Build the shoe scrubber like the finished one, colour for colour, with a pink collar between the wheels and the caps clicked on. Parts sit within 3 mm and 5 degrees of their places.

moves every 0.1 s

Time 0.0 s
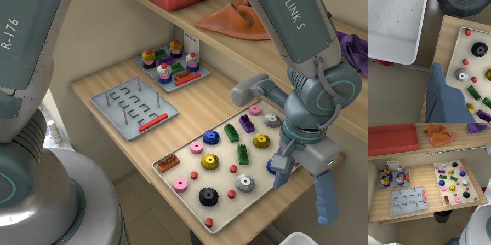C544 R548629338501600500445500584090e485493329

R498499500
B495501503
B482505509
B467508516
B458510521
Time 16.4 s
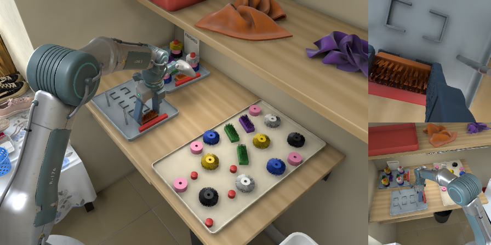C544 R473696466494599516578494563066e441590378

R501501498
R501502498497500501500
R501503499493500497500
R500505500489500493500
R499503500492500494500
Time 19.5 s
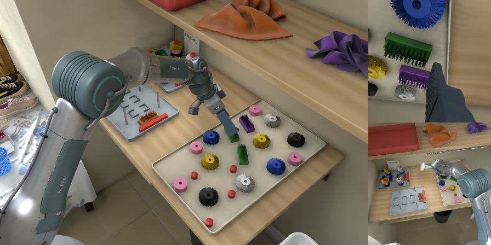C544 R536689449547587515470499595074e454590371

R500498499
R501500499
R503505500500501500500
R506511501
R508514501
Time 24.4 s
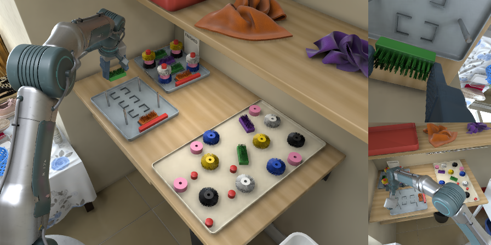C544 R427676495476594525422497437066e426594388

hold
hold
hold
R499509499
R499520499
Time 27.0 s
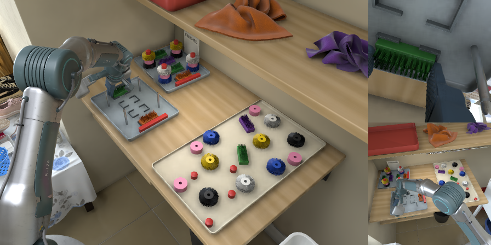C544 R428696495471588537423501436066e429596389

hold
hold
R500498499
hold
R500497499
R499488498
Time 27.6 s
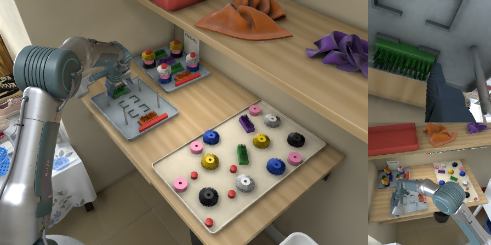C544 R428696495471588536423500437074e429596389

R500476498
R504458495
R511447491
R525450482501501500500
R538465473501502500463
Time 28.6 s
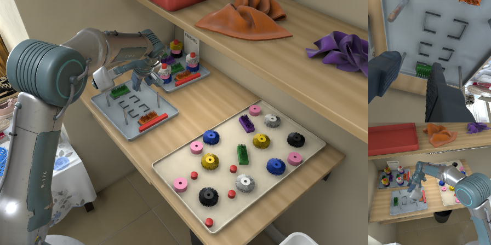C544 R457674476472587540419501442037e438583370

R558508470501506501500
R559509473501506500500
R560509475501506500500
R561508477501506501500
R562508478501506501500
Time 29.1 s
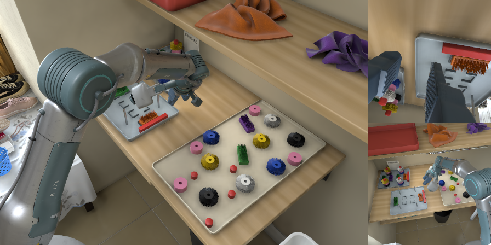C544 R493680461475585546412500452037e452585364

R563508481501506500500
R563508483502507500500
R564508485502507500500
R564507486502506500500
R564507488501505500500
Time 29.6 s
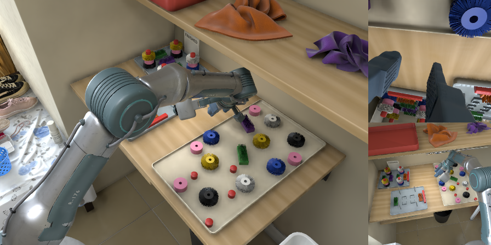C544 R528685452479584551408500462037e470595363

R562507488501505500500
R556506489501505499500
R547505490501504499500
R532503494
R519502496501501500500
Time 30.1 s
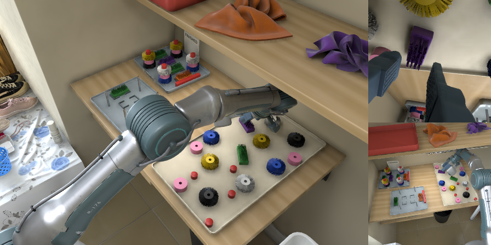C544 R553688447482583553406500467037e486612362

R508499499501501499500
hold
R498498500
hold
hold
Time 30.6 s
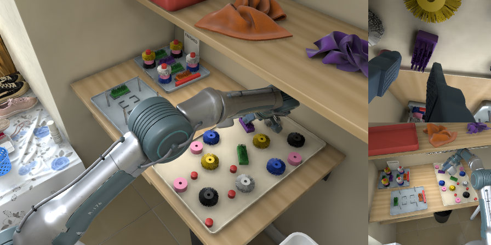C544 R554688447483583553405501468037e487613362

R498501500500501500500
R497503501500503500500
R496506504
R496509506
R496512508
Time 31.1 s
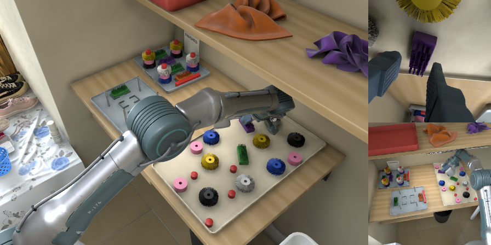C544 R553692449484583554405501470037e486613363

R497512509
R497511508
R497509505
R498504502
hold
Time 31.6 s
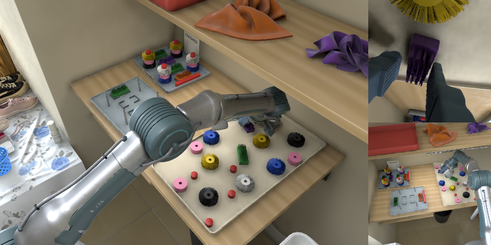C544 R552697452484583554405501470037e487616365

R499498500
R499498500500500500479
hold
hold
hold
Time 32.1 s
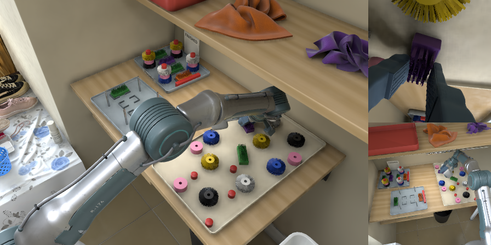C544 R552697452484583554405501470026e487617366

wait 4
R498499499
hold
hold
R499499500
hold
R499497500
R497490500
R492482502
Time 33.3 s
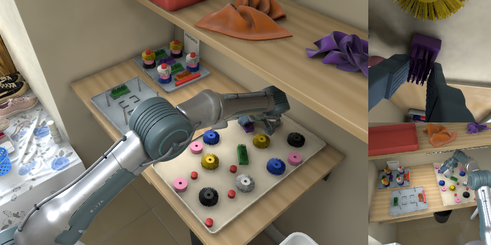C544 R552696452484583554405501470026e486616365

R475476508500501500500
R457475514500504500500
R446477518500510498500
R443482519500516498500
R443486520499520498500
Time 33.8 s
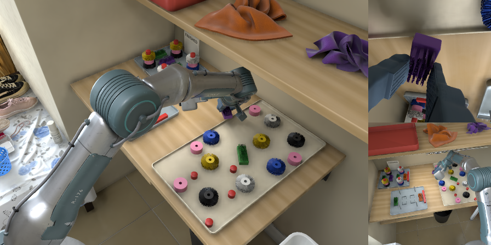C544 R530685460494583556401503485026e468596365

R444488519499521497500
R448489517499521497500
R452489515499520498500
R457490514499520498500
R459490513499519498500
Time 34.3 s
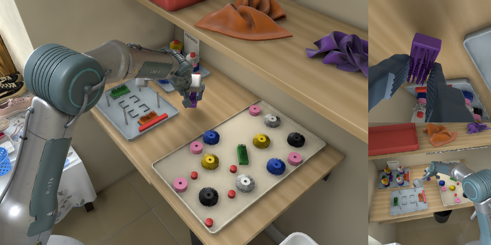C544 R503680470519584551403508523026e445582365

R460490512499518499500
R460491512499518499500
R458490512499519498500
R455489513499520498500
R450488515498521498500
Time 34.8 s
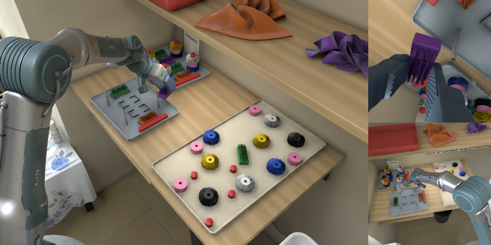C544 R480675478538584540417512555026e430581370

R445488517498521498500
R443489517498519499500
R444492516499515499500
R451499514500508500500
R461506511
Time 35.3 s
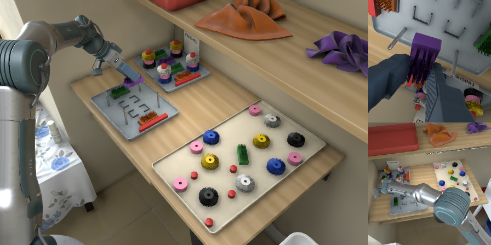C544 R451671488549584524437516576026e415588382

R477510506
R490510502
hold
R500501499500500500500
hold
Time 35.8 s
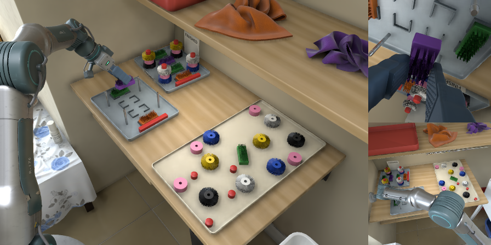C544 R445676490549584524437515576026e413590384

hold
R500498498500501500500
hold
R500504499
R500514499
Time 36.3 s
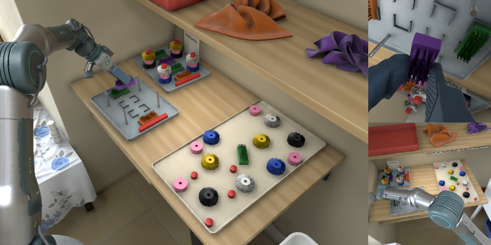C544 R445676490549584523438515577026e413591385

R500526499
R500535499
R500533499
R500523499
R500512498
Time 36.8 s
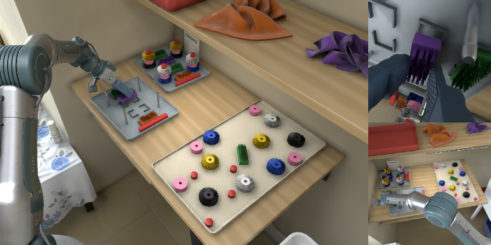C544 R445692490549584523438515577026e413595390

R500505498
R500502499
R501500500
R502500501
R501500500
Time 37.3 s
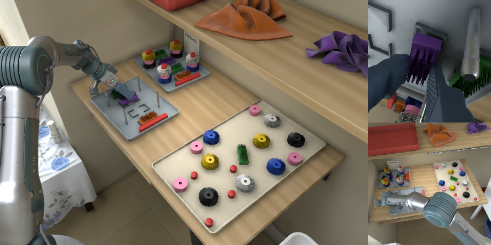C544 R445695491549584523438515577026e413597391

R499500499501500499500
R498500500502499498500
R498500499506499501500
R499501498511500506500
R499501498510500507500
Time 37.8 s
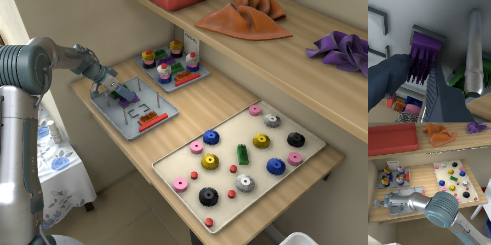C544 R445696490547583531437507577025e414594388

R499500498505500503500
hold
hold
R498501499
R498502499
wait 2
R499501499502500502500
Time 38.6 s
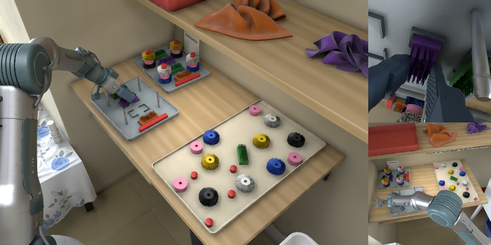C544 R445696490545582534437502577025e414593387

R499500499505500504500
R500500498506500504500
R500500498505500504500
hold
hold
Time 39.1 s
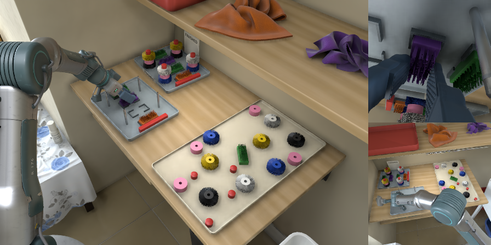C544 R445695490540582541437492577025e416590384

hold
R499500499501500501510
R499500499501500501508
hold
hold
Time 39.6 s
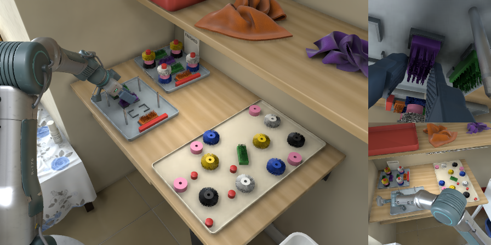C544 R445696490540582541437492577033e416590384

hold
hold
R500498499
hold
R499493500
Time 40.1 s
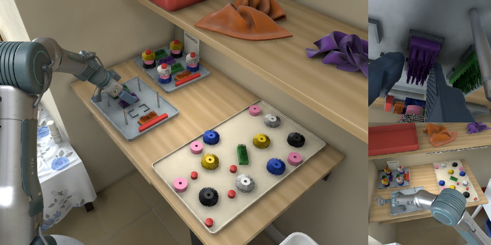C544 R445696490539582541437492577033e416590384

R499484499
R503470496
R509455492
R521453484500499500500
R535466473499497500500
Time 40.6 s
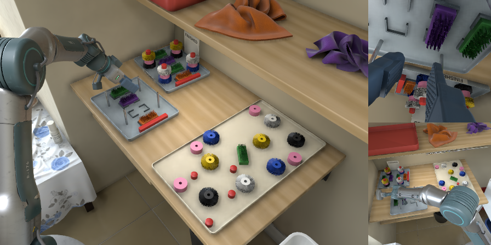C544 R451678486539582542436492576033e417583375

R546483465498494501504
R550496462498491501500
R550504462497488501500
R549507462496487501500
R549508462496486501500
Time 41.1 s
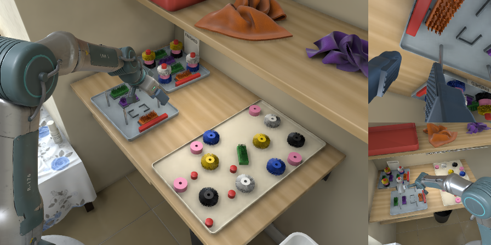C544 R478678466529585544422494562037e429575361

R549507461496485501500
R550507461496484500500
R549507462495483500500
R549508462495483500500
R549507462495484500500
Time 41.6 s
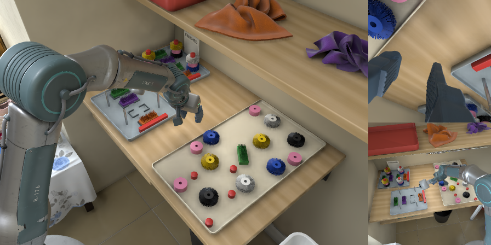C544 R505683445514589544407497537037e442576354

R549507461495484499500
R549507461496484499500
R549508461496485499500
R549508461496486499500
R546507464496488498500
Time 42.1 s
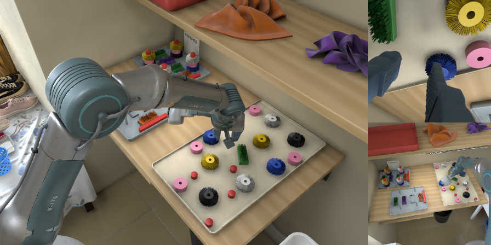C544 R531687424503591540400499509037e460581350

R540506469497491498500
R529504477498494499500
R518502485498497499500
R509500492499498499500
R503499497
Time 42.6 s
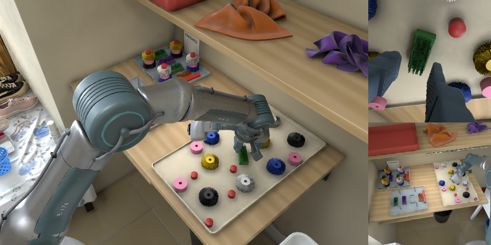C544 R543689414500592538400500500037e469587347

hold
hold
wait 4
R499499500
hold
hold
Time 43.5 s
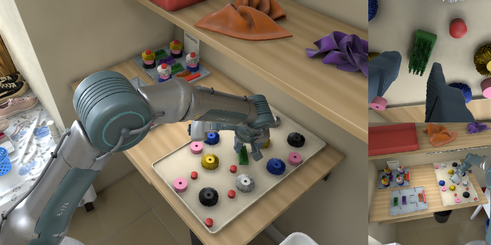C544 R543689415501593538400501500037e469587348

R499505503500501500500
R498511505
R499515506
R500514506
R500511505
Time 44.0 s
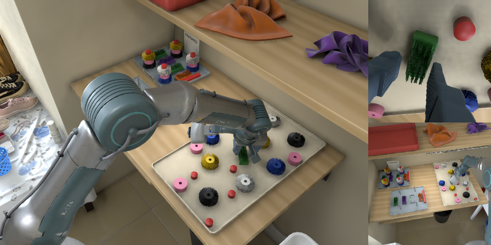C544 R544695417501593538400501501037e471589350

R499507503
R499503501
hold
R500499500
R500499500500500500479
hold
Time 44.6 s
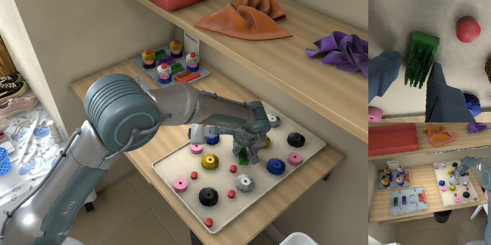C544 R544698418501593538400501501037e472591351

hold
hold
hold
hold
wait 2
R499490499
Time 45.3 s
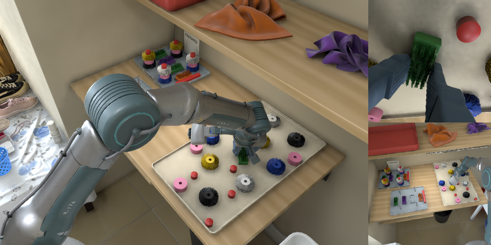C544 R544698418501593538400500501026e472591351

R497479500
R488465503
R476458508500501499500
R462464513499505499500
R450477517499508499500
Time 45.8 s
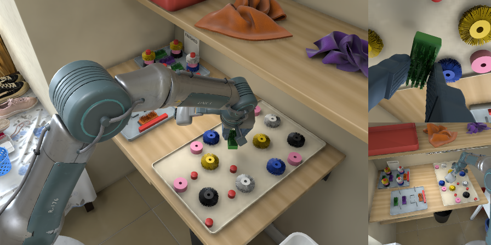C544 R532681423504593537400502507026e461582348

R444488520499511498500
R443494520499513498500
R444497522499515498500
R445497524499516498500
R446497527499517498500
